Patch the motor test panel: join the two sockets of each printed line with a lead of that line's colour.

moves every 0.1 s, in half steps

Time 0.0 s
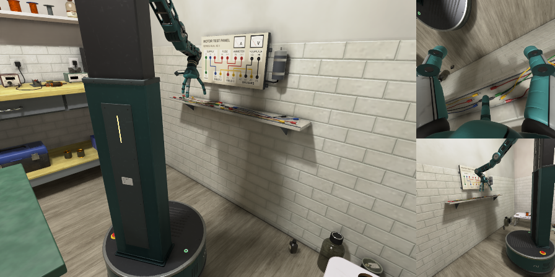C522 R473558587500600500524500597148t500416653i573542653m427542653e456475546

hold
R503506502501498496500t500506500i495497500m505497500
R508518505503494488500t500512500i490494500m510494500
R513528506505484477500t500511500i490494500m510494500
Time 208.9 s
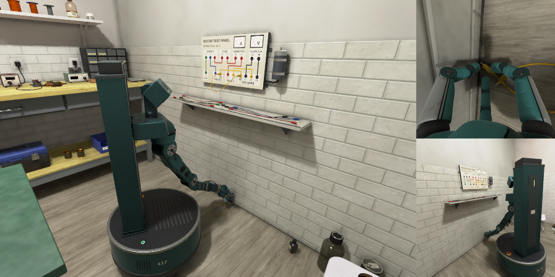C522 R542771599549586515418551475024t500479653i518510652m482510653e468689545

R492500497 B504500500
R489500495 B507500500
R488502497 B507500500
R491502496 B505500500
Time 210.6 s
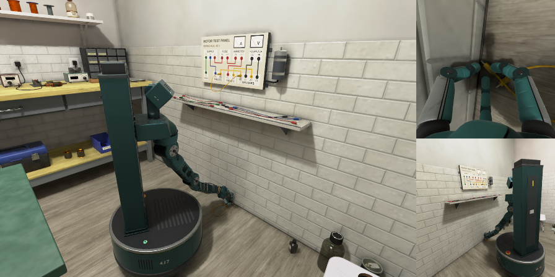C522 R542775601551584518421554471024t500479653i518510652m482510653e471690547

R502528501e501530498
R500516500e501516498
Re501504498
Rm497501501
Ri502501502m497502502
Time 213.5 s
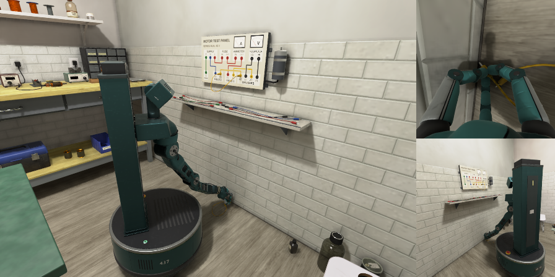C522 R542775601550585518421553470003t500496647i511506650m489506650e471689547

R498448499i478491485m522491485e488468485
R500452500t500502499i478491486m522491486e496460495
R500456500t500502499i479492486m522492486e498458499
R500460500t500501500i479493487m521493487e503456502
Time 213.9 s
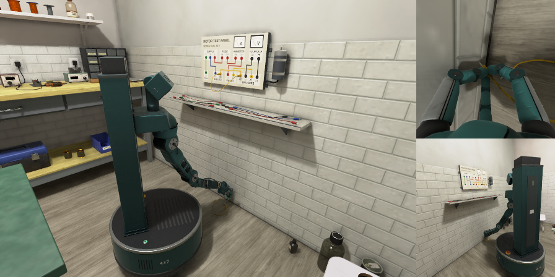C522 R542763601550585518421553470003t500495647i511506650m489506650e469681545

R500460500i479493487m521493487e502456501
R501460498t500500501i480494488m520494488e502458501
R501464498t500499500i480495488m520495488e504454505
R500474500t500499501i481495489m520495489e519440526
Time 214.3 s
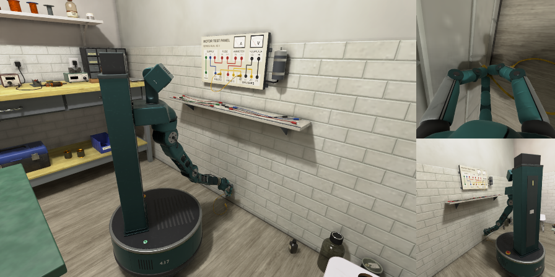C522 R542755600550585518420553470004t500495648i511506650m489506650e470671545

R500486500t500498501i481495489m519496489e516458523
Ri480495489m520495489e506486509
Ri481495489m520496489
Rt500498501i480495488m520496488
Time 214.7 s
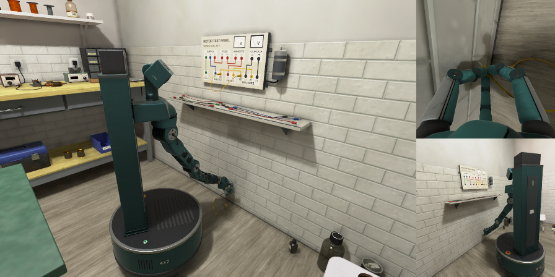C522 R542753600550585518421553470004t500494648i511506650m489506650e472666548

Ri480495488m520496488
Rt500498501i480495488m520496488
R499496494499502494500i479495487m521495487
R499490487499504487500i478494487m522495487
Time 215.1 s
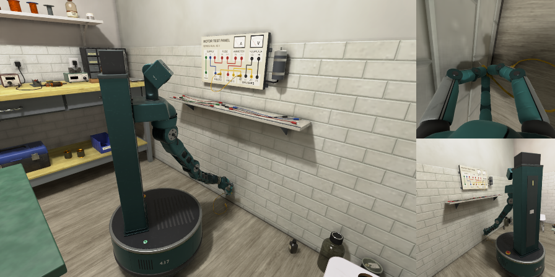C522 R542753600551584518421554471005t500493649i511506650m489506650e472666548

R498480475497506479500i478494487m522495487
R495468463495510471500t500500501i478495487m522495487
R493456455493514467500i478495487m522495487
R494444451494516465500t500499501i478495487m522495487
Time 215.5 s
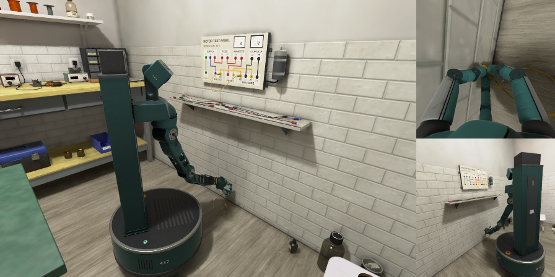C522 R542746593567573511431567474005t500493649i511506650m489506650e463673540

R496438452494518465500t500498501i478495487m522496487
R497436457494518465500i479496488m521496488
R499434461495516468500i479496488m520496488
R498434458494516470500t500498501i480496488m520496488
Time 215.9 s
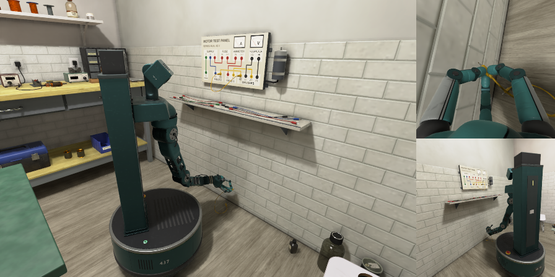C522 R541732583584555499446582479005t500492649i511506650m489506650e457676533

R498434458493518471500i480496488m520496488
R496438459493518471500i479496488m521496488
R494438458494516470500i478496487m521496487
R493438455494516470500i478496487m522496487
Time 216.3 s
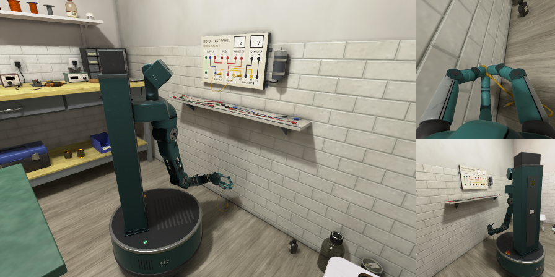C522 R541718573592535486462590480006t500492649i511506650m489506650e454678529

R493438455493518471500i478496487m522496487
R492440454493518471500i478496487m522496488
R492438457493516471500i478496486m522496487
R494436458493516471500i478496486m522496487
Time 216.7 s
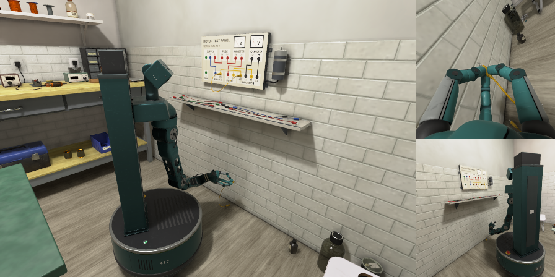C522 R539704563595515473479596479005t500492649i511506650m489506650e453679526

R494436458494518470500i478496487m522496487
R493438460494518470500t500500501i477495486m523495486
R493438460495518471500i476495485m524495485
R492438457494520472500i477495486m523495486
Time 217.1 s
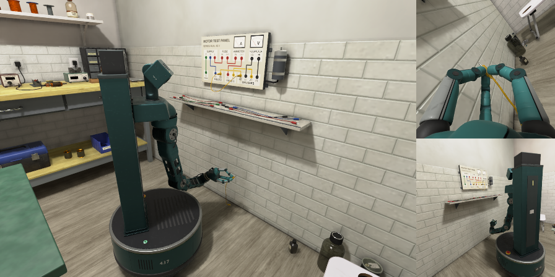C522 R538690554592493461497597476005t500492650i511506650m489506650e453679524

R491436456493520471500t500499500i477496487m523496487
R490438457494520470500i478496488m522496488
R490438457494518470500i479496488m521496488
R490438457494518470500i479496488m521496488
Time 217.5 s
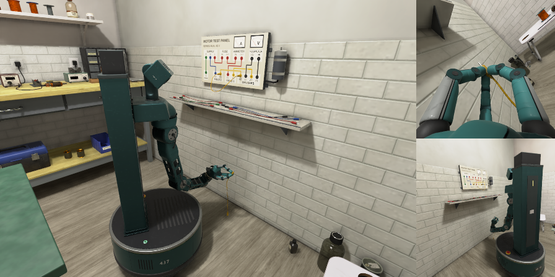C522 R536678546583475450512595472006t500492649i511506650m489506650e454679523

R490442460494518472500i477495486m523495486
R491448466495518475500t500510494i484491490m516491490
R493456471495516478500
R494468480497510483500t500507495
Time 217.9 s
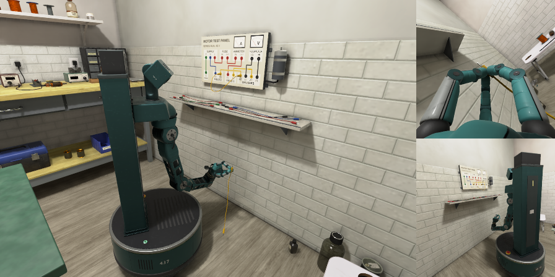C522 R533664536568456441527590465001t500496647i510506649m490506650e456679522

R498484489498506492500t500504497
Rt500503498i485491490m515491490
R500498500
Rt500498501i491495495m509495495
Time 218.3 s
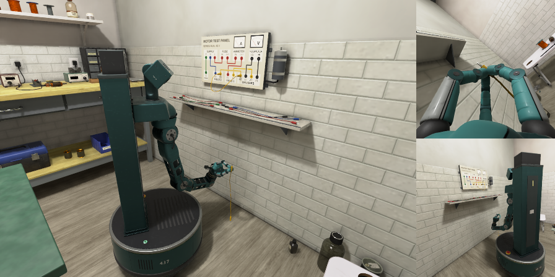C522 R533662535564453440530588463001t500496646i510506650m490506650e456679522

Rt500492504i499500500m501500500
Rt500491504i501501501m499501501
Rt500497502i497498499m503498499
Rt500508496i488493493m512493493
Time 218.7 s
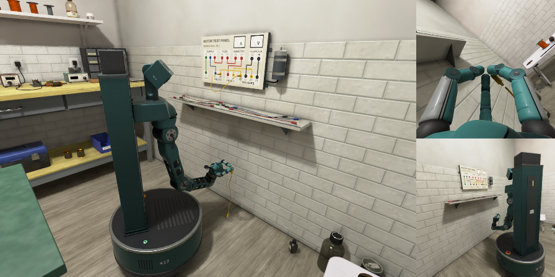C522 R533662535565453440530588463007t500488650i510506650m490506650e456679522

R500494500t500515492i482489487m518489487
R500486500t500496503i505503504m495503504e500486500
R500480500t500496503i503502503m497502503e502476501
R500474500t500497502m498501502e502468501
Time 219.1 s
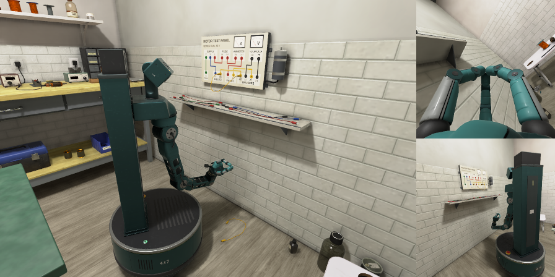C522 R533659535565453440530588463004t500489651i509505651m491505651e456676521

R500468500t500498501i502501502m497501502e502466501
R500502500t500498501i502501502e502496501
Re500518500
hold
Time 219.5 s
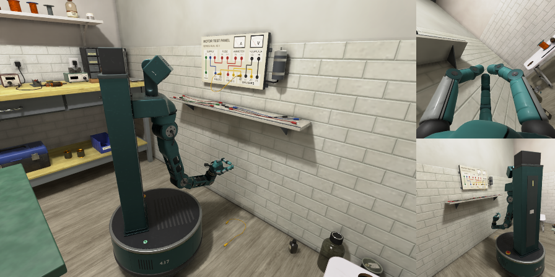C522 R533659535565453440530588463009t500487652i511506653m489506652e456675522

hold
hold
R500500500
Rt500494502i505503502m495503502
Rt500474507i522513506m478513506
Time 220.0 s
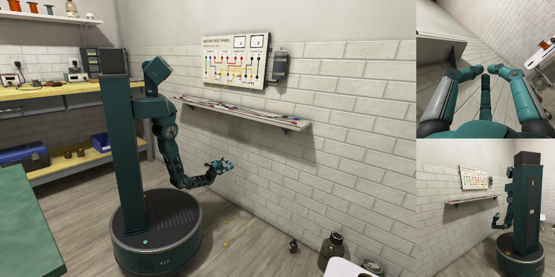C522 R533658535565453440530588463011t500486653i512507653m488507653e456675522

Rt500452506i544525505m456525505
Rt500442498i552530498m448530498
Rt500457494i541524494m459524494
Rt500476493
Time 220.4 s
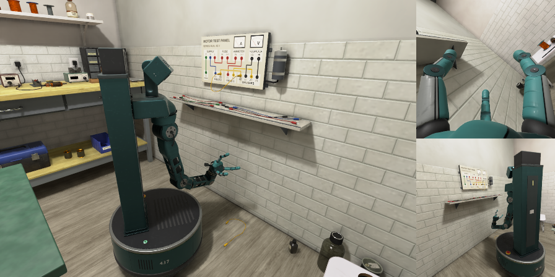C522 R533658535565453440530588463132t500425656i564537656m436537656e456675522

hold
hold
hold
Ri500500499
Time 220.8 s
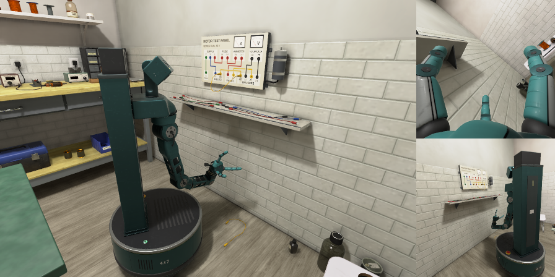C522 R533658535565453440530588463148t500416652i573542653m427542653e456675522

hold
R501502498502500501500t500507501i497498500m503498500
R505506492506500502500t500513501i492496500m508495500
R510512480512500503500t500512501i490494500m510494500
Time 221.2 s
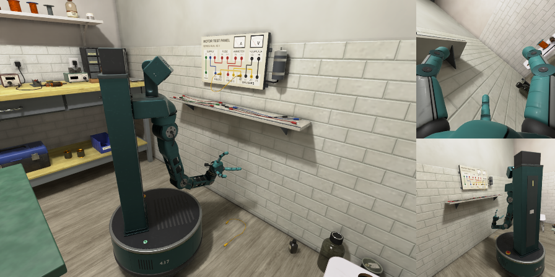C522 R533659534565455439529589465141t500423653i569540653m431540653e456675522

R519524467521498504500t500508499i491495499m509495499
R524534456528498504500t500505499i491495499m508495499
R528544446537500505500t500504500i490494500m509495500
R527550441543500507500t500505500i489494500m510494500
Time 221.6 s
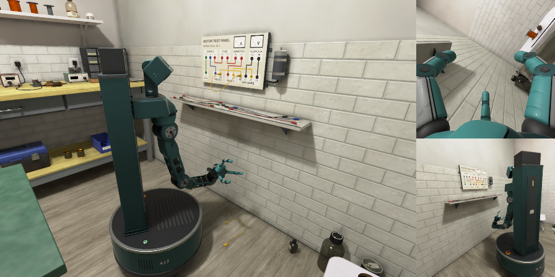C522 R538666525567470432527595484116t500432652i556532652m443533653e458675522

R526554438546502503500t500507500i489494500m510494500
R525558440547504502500t500508500i490494500m510494500
R525560443547506502500t500508500i489494500m510494500
R522562445548506500500t500508500i490494496m510494498
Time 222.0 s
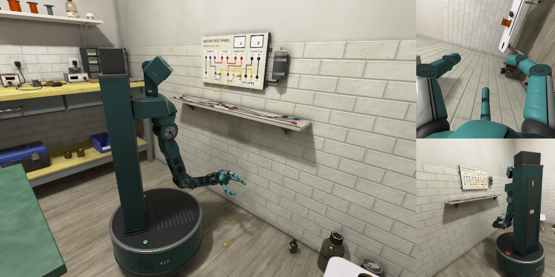C522 R543679512565496425525595516090t500441653i543525652m455526653e460674522

R519564445550508497500t500508500i490494492m510494494
R518566447551512495500t500509500i489494487m510494489
R517568449552514493500t500510499i490494488m511494486
R513570451553516492500t500512493i491495492m510494490
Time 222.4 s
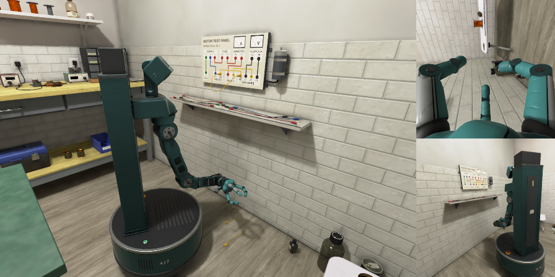C522 R547692502561519423530585544064t500451652i530517642m468519644e465673522

R508574455554520490500t500512489i491495497m509495495
R506576458556524487500t500512486i495497499m508495499
R502578461559528483500t500511491i495497500m505497500
R496578466558532481500t500508495i496498500m505497500
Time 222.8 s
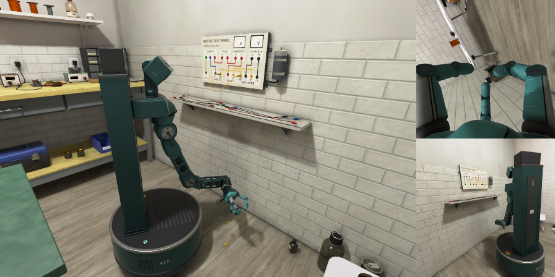C522 R548711491551547428549553569036t500469638i521512637m480512637e470672520

R491578473559538479500t500506499
R487576480560544477500t500505500
R483572486559550479500t500505500
R479568491556554479500t500503499i499499499m501499499
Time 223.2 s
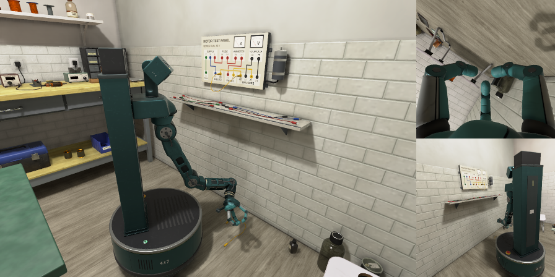C522 R546726487541566437573518566027t500476637i518510637m483510637e475671517

R479562499555558481500t500503498i496498497m504498497
R478556505553562482500t500502500i499500500m499500500
R476550511550564485500t500501500i498499500m501499500
R476544515546564487500t500501501i502501501m498501501
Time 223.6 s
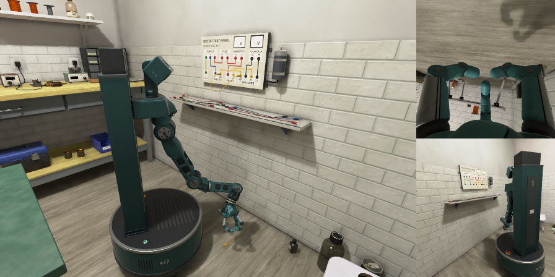C522 R540741488526585453596483522022t500479636i516509636m484509636e480669513

R475538520545566489500
R475534524545568493500i502501501
R474526526544570498500
R473518527542568501500
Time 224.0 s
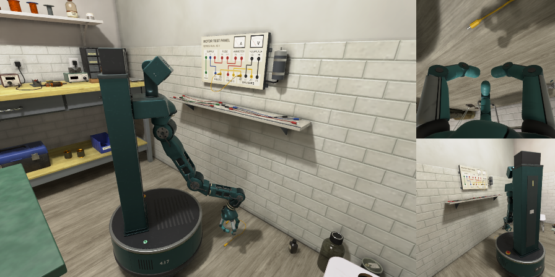C522 R534748493512596473592480467023t500480636i518510636m483510636e481668507

R475510527538564503500
R478504526534558506500
R484500521529546507500
R488498514521530504500
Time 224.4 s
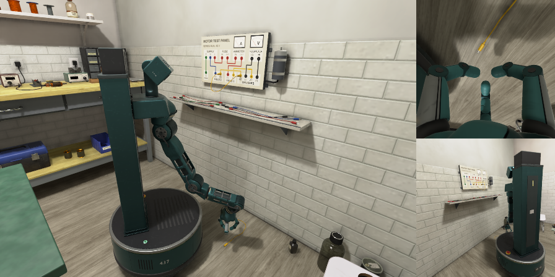C522 R530750498502600493572494431024t500480636i518510637m483510636e480668501

R495498508511514502500
R498500503504504501500
hold
hold
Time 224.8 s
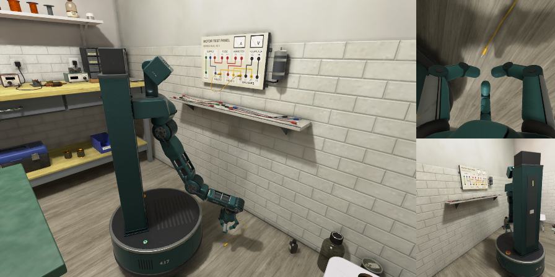C522 R529749500500600500565500424024t500480636i518510637m483510636e480668500

hold
hold
R500510500e502508501
R500524500e502524501
R500538500e500538500
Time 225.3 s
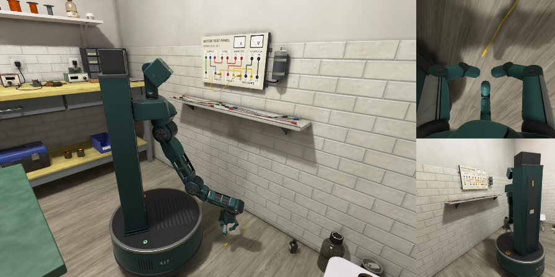C522 R529752500500600500565500424024t500480636i518510637m483510636e480670500

R500546500e503542499
R500550500e506540499
R500548500e506538499
R502542501e502540501
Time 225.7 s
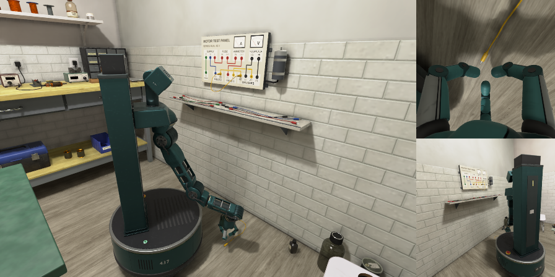C522 R529762500500600500565500424024t500480636i518510637m483510636e481679500

R500540500e500542500
R500540500e500542500
R500540500e500542500
R500540500e500542500
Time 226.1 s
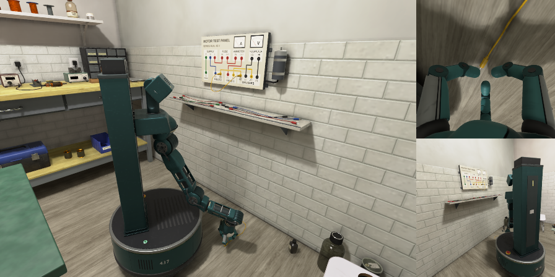C522 R529771500500600500565500424024t500480636i518510637m483510636e481688500

R500540500e500542500
R500540500e499542502
R500534500e497544501
R500524500e493542503
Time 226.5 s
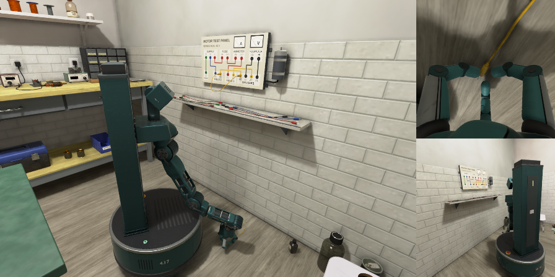C522 R529780500500600500565500424024t500480636i518510637m483510636e481697500

hold
hold
hold
hold
R500502500
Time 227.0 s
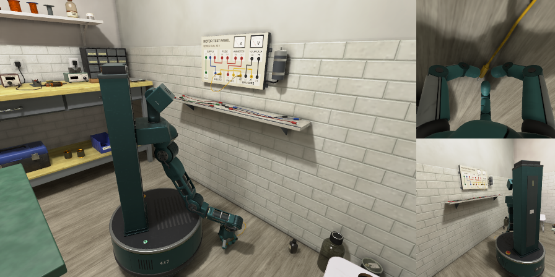C522 R529781500500600500565500424024t500480636i518510637m483510636e480700500

hold
R500504500500498500500
R499508502499496502500
R499512502499496502500
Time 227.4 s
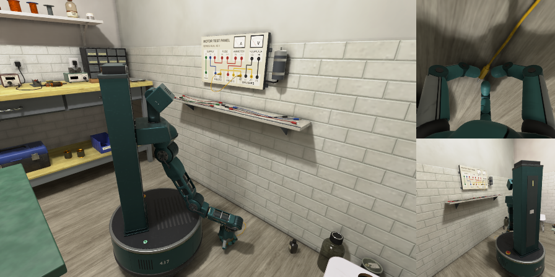C522 R529782500499600500566500425024t500480636i518510637m483510636e481699501

R500514500
R500514500
R498510499
R500506500
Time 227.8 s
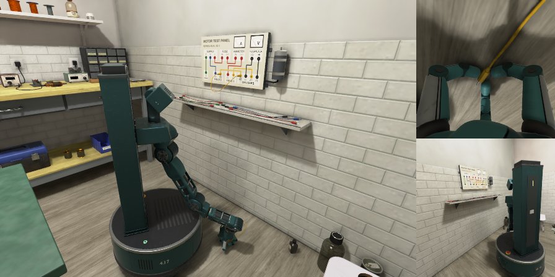C522 R529784500499600500567500426023t500480636i517510636m483510636e482698500

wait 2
Rt500502501i498499501m502499501
Rt500505501i496498501m504498501
hold
Rt500504500i496498500m504498500
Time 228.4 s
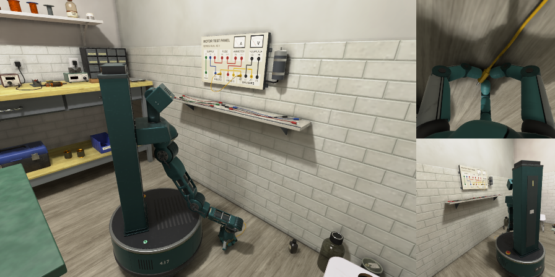C522 R529784500499600500567500426017t500484637i515509636m485509637e483698500

Rt500500499i499499499m501499499
Rt500502498i496498497m504498497
hold
hold
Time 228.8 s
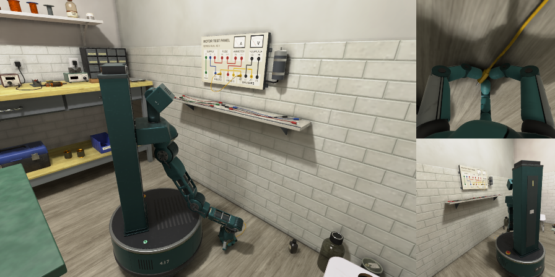C522 R529784500499600500567500426015t500484635i514508635m487508635e483698500

Ri497498499
hold
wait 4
R498500499
R498496499
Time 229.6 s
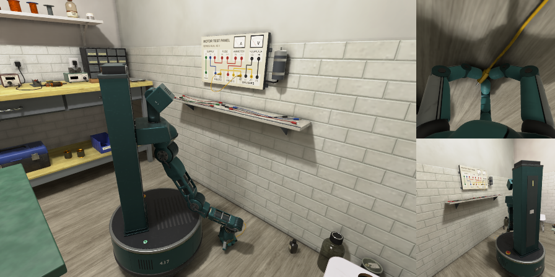C522 R529784500499600500567500426015t500484636i514508635m487508635e483698500

R498490499
R500484500i499498499m500499500
R499482502i499498499m500499500
R499484502i499498499m500499500
